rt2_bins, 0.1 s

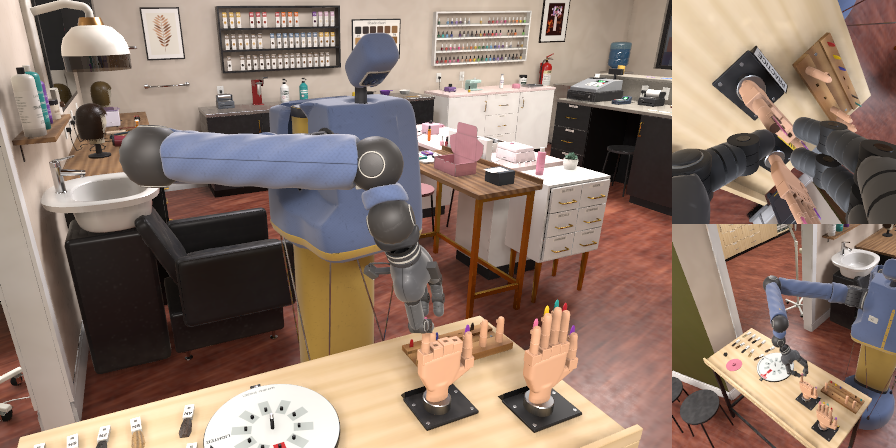R 716 -270 244, -12 45 -89, -60 68 42, 14, tips 0 -20 177, 15 17 178, -15 17 178. Base. Camera 1357 -831 767, -81 45 -36, 50 87 -2

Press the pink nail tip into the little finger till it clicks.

0 129 127 132 128 127 126 232 128 128 128 128 128 128 128 128 128 128 128 128
